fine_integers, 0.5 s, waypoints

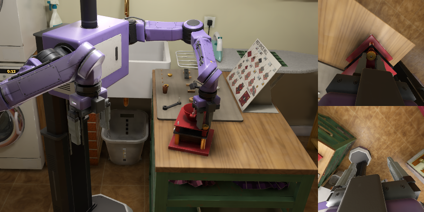R 351 -412 310, 0 0 -100, -21 -98 0, 94. L 522 82 126, 0 0 -100, -66 -75 0, 28. Base. Camera 873 -1079 851, -38 79 -48, 89 45 4
35085,-41154,31012,31230,-3247,39,9400,52163,8190,12621,29364,-11116,56,2775,0,0,0

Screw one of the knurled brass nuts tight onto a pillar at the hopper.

35163,-41357,30899,31248,-3252,27,9400,52977,7567,12592,29367,-11122,14,2774,0,0,0
